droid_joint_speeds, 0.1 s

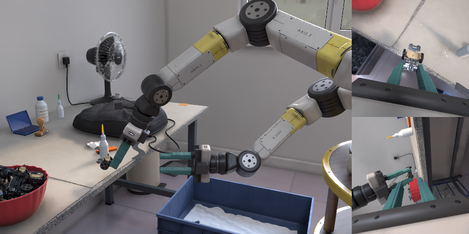R joints -14 105 51 77 131 43 51, 531 522 50, 37 93 0, -1 0 -100, 36. L joints 8 65 -60 89 80 28 144, 573 662 62, 23 43 -87, 89 -47 0, 33. Camera -426 851 507, 89 -34 -29, -36 -93 0

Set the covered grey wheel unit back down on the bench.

[0.29, -0.09, -0.11, 0.41, -0.04, 0.13, -0.10, 0.67, 0.38, -0.05, 0.30, -0.18, 0.62, -0.02, -1.29, 0.75]
